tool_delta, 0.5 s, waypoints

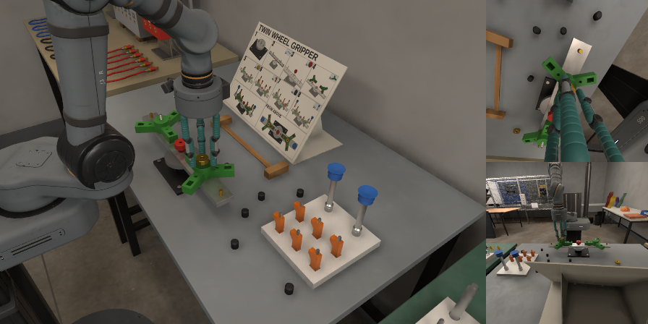R -98 542 696, -2 100 2, 13 2 -99, 41. Base. Camera 1523, 0 63 78, 100 0 0

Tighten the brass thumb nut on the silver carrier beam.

R500500500501499374500
